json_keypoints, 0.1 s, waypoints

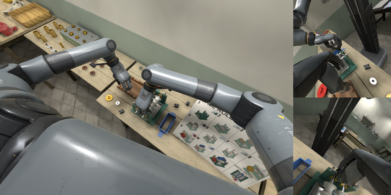R 355 128 950, -1 0 -100, -97 25 0, 13, tips 16 31 123, 25 60 125, 6 61 124, -14 42 56. L 440 303 970, 0 1 -100, 36 93 1, 49, tips 17 -14 123, 26 -79 125, 6 -79 124, -13 -40 67. Base. Head 22 60. Camera 112 25 1548, 46 18 -87, 37 -93 0
{"right": {"points": [355.2, 128.5, 1069.6, 370.8, 124.2, 949.5, 338.4, 132.6, 949.7], "thumb": [16.1, 30.9, 123.5], "index": [24.7, 60.4, 125.3], "middle": [5.6, 61.4, 124.4], "ring": [-13.5, 42.2, 56.3]}, "left": {"points": [440.1, 302.1, 1089.7, 452.3, 335.3, 970.0, 427.7, 271.0, 969.5], "thumb": [17.1, -13.9, 123.3], "index": [26.5, -79.2, 125.0], "middle": [5.6, -79.4, 124.4], "ring": [-13.1, -40.1, 66.7]}, "base": [0.0, 0.0, 0.000], "head": [0.379, 1.051]}

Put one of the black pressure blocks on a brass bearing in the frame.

{"right": {"points": [357.2, 130.2, 1062.6, 364.6, 125.5, 942.5, 345.4, 131.2, 942.8], "thumb": [19.1, 52.1, 116.4], "index": [23.7, 48.4, 121.1], "middle": [5.6, 52.4, 120.5], "ring": [-13.5, 43.2, 56.3]}, "left": {"points": [440.1, 301.5, 1089.8, 452.3, 334.7, 970.1, 427.7, 270.3, 969.6], "thumb": [17.0, -13.7, 123.0], "index": [26.8, -79.3, 125.0], "ring": [-13.3, -40.1, 66.8]}, "head": [0.382, 1.044]}
